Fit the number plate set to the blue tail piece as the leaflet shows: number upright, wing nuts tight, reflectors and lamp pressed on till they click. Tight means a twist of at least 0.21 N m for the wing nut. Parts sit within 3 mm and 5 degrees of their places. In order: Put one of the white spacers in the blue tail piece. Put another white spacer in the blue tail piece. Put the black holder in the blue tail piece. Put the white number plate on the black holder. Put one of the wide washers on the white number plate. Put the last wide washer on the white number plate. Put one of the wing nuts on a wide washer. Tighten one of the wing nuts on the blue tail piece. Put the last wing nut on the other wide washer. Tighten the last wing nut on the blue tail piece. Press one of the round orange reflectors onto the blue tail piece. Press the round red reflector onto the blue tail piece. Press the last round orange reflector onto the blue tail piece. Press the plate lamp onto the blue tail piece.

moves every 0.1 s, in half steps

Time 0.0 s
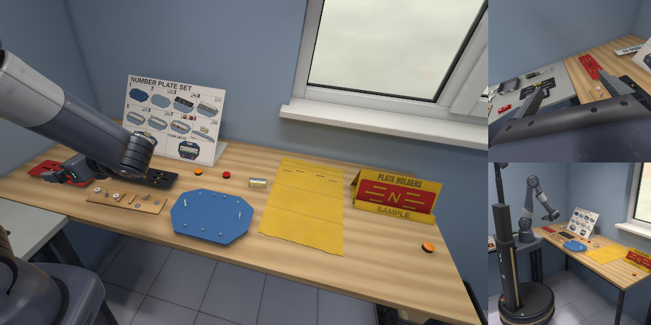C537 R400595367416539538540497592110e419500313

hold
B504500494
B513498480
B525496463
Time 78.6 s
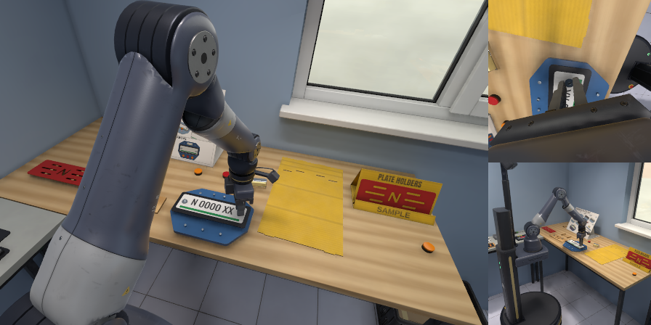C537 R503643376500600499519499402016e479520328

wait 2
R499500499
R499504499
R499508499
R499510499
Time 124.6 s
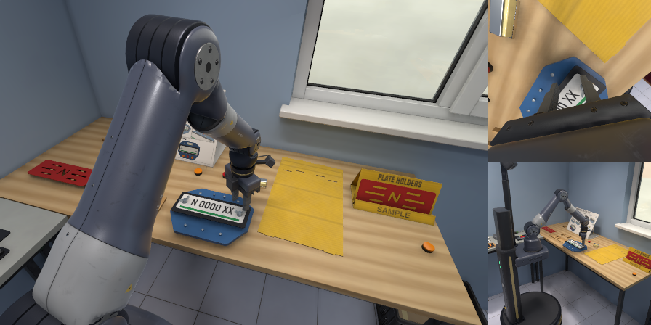C537 R504644384500600500563500423044e479523332

R497498469500486500500
R502498469
R508496472
R501496479
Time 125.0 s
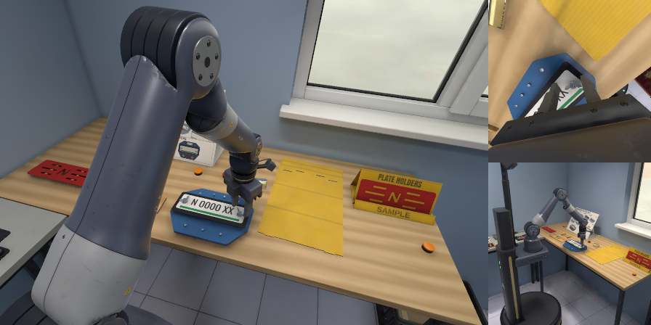C537 R504644378500600500568500427044e480521329

R494498486
R493500493
hold
hold
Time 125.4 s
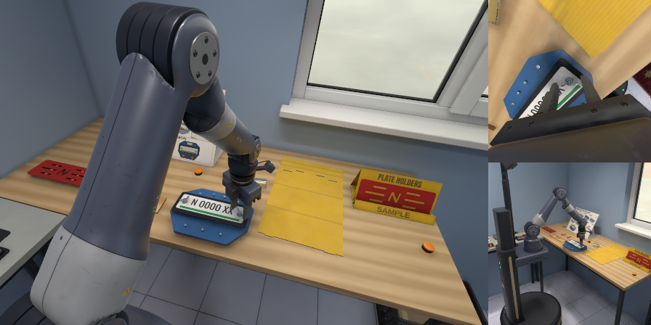C537 R503644376500600499568500427044e479520328

hold
R501498499500500500460
R501498499500500500460
R499498499500500500460
hold
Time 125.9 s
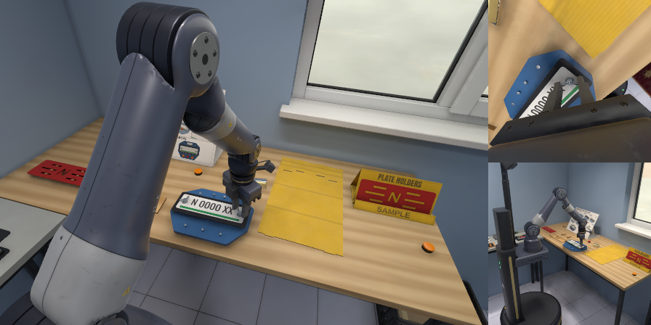C537 R503644376500600499568500427031e479520328

hold
hold
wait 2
R500500497500538500500
R500500497500574500500
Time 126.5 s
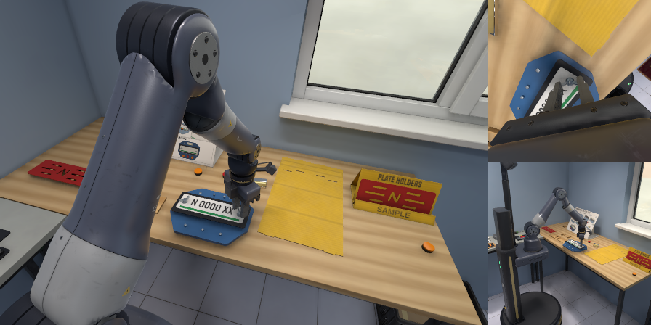C537 R503644376500600500552500415030e479520328

R500500497500586500500
R500500497500588500500
R500500497500590500500
R500500497500588500500
